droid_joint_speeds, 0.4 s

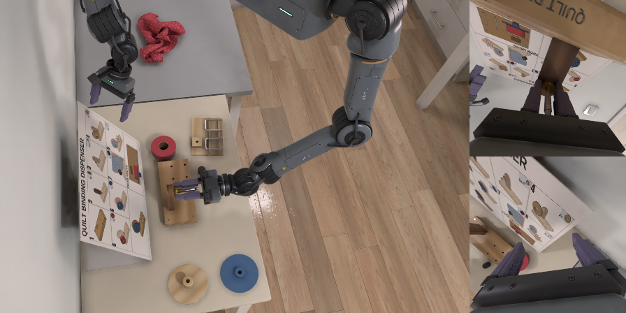R joints 79 57 -114 121 -48 -43 -51, 428 -260 232, 42 -2 -91, 19 -98 11, 94. L joints 2 18 -51 65 14 34 31, 452 34 111, 77 -64 0, 63 76 -18, 27. Torso joints 711. Base. Camera 836 432 1299, -43 -25 -87, -63 77 9

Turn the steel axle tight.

[0.00, 0.00, 0.00, 0.00, 0.00, 0.00, 0.00, 0.00, 0.00, 0.00, 0.00, 0.00, 0.00, 0.00, 0.00, 0.56, 0.000, 0.000, 0.000, 0.000]
